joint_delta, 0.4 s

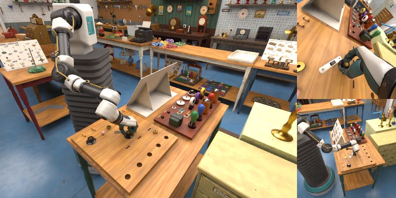R joints 15 41 64 74 -69 -69, 432 -474 21, 0 0 -100, 72 69 0, 23, tips 15 28 124, 24 65 125, 6 67 125, -10 40 64, -21 39 58. Torso joints 445. Base. Camera 621 -1057 597, -12 85 -51, 99 15 1

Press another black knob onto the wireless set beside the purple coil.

R493525533520478514485t501515496i499493498m500494497r500500496l501501497
